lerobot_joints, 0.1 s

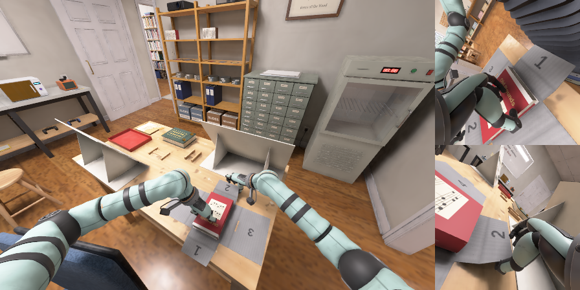R joints 50 20 -38 75 68 -50 -3, 591 15 21, 17 26 -95, 58 76 31, 18, tips 13 18 90, 14 62 90, 5 37 59. L joints 48 49 -49 109 101 -81 -25, 427 116 29, 17 10 -98, 21 97 14, 25, tips 13 -14 91, 13 -66 91, 5 -37 62. Torso joints 233. Base. Camera 157 13 574, 80 12 -59, 14 -99 -2
{"right_j1.pos": 49.9, "right_j2.pos": 20.2, "right_j3.pos": -37.5, "right_j4.pos": 74.7, "right_j5.pos": 68.4, "right_j6.pos": -49.8, "right_j7.pos": -3.2, "right_grip.pos": 23, "right_thumb_x.pos": 12.6, "right_thumb_y.pos": 18.4, "right_thumb_z.pos": 90.2, "right_index_x.pos": 13.9, "right_index_y.pos": 61.7, "right_index_z.pos": 89.8, "right_middle_x.pos": 5.4, "right_middle_y.pos": 36.6, "right_middle_z.pos": 59.4, "left_j1.pos": 48.0, "left_j2.pos": 49.2, "left_j3.pos": -48.7, "left_j4.pos": 109.0, "left_j5.pos": 100.8, "left_j6.pos": -81.3, "left_j7.pos": -25.2, "left_grip.pos": 31, "left_thumb_x.pos": 12.8, "left_thumb_y.pos": -13.5, "left_thumb_z.pos": 90.6, "left_index_x.pos": 13.1, "left_index_y.pos": -66.1, "left_index_z.pos": 91.5, "left_middle_x.pos": 5.3, "left_middle_y.pos": -36.6, "left_middle_z.pos": 62.3, "t1.pos": 233.4, "forward.pos": 0.0, "left.pos": 0.0, "turn_left.pos": 0.0}

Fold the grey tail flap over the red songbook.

{"right_j1.pos": 50.1, "right_j2.pos": 20.8, "right_j3.pos": -37.6, "right_j4.pos": 81.9, "right_j5.pos": 60.6, "right_j6.pos": -56.9, "right_j7.pos": 11.1, "right_grip.pos": 33, "right_thumb_x.pos": 13.1, "right_thumb_y.pos": 11.7, "right_thumb_z.pos": 90.8, "right_index_x.pos": 13.3, "right_index_y.pos": 67.1, "right_index_z.pos": 91.5, "right_middle_x.pos": 5.1, "right_middle_y.pos": 36.6, "right_middle_z.pos": 61.8, "left_j1.pos": 48.0, "left_j2.pos": 48.9, "left_j3.pos": -49.0, "left_j4.pos": 108.6, "left_j5.pos": 100.3, "left_j6.pos": -81.4, "left_j7.pos": -25.1, "left_grip.pos": 35, "left_thumb_x.pos": 12.7, "left_thumb_y.pos": -13.3, "left_thumb_z.pos": 90.6, "left_index_x.pos": 11.8, "left_index_y.pos": -71.1, "left_index_z.pos": 93.6, "left_middle_x.pos": 5.3, "left_middle_y.pos": -36.6, "left_middle_z.pos": 63.3, "t1.pos": 233.2, "forward.pos": 0.0, "left.pos": 0.2, "turn_left.pos": 0.0}
